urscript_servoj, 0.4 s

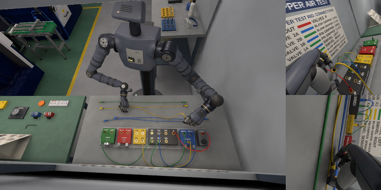R joints 30 35 -95 116 -33 -73 29, 401 -84 4, 65 -41 -64, 53 85 0, 10, tips 17 29 107, 17 66 108, 6 43 74, -10 40 66, -21 39 60. L joints -6 41 42 106 94 -83 -32, 430 428 251, 26 -42 -87, -81 39 -44, 2, tips 18 -34 107, 18 -57 108, 6 -45 63, -10 -43 55, -22 -42 50. Torso joints 806. Base. Camera 730 314 1053, -44 -22 -87, -31 95 -8
servoj([0.5319, 0.6163, -1.6514, 2.0174, -0.5677, -1.2757, 0.5046]) # right
rq_move(228) # right
set_thumb([0.017, 0.029, 0.107]) # right
set_index([0.017, 0.066, 0.108]) # right
set_middle([0.006, 0.043, 0.074]) # right
set_ring([-0.010, 0.040, 0.066]) # right
set_little([-0.021, 0.039, 0.060]) # right
servoj([-0.1093, 0.7069, 0.7400, 1.8476, 1.6428, -1.4436, -0.5625]) # left
rq_move(249) # left
set_thumb([0.018, -0.034, 0.107]) # left
set_index([0.018, -0.057, 0.108]) # left
set_middle([0.006, -0.045, 0.063]) # left
set_ring([-0.010, -0.043, 0.055]) # left
set_little([-0.022, -0.042, 0.050]) # left
set_torso([0.806])
set_base([0.000, 0.000, 0.0000])

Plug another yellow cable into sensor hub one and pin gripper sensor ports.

servoj([0.5151, 0.6097, -1.6572, 2.0238, -0.5851, -1.2917, 0.5036]) # right
rq_move(229) # right
set_thumb([0.018, 0.029, 0.106]) # right
set_index([0.018, 0.066, 0.108]) # right
set_ring([-0.010, 0.040, 0.065]) # right
set_little([-0.021, 0.039, 0.059]) # right
rq_move(255) # left
set_thumb([0.019, -0.042, 0.102]) # left
set_index([0.020, -0.048, 0.102]) # left
set_middle([0.007, -0.045, 0.063]) # left
set_little([-0.022, -0.042, 0.051]) # left
set_base([0.000, 0.000, 0.0003])
